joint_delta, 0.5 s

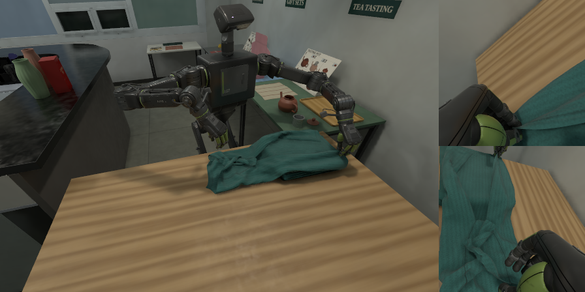R joints 90 78 -80 126 97 -67 12, 371 -241 983, -19 3 -98, 78 62 -13, 25, tips 15 27 124, 21 67 126, 4 66 125, -12 67 121, -28 69 109. L joints 69 48 -68 83 61 -60 23, 613 269 888, 0 1 -100, -98 21 0, 0, tips 15 -38 125, 20 -52 126, 4 -50 126, -12 -47 122, -28 -49 110. Torso joints 385. Base. Camera 979 -520 1488, -70 33 -63, 45 89 -3

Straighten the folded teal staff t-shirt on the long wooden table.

R500500500500500500501499t500500500i500501500m500500500l500500500 L495494499486500509492500t502476491i499515494m501507496r500500500l500500500 B500500500
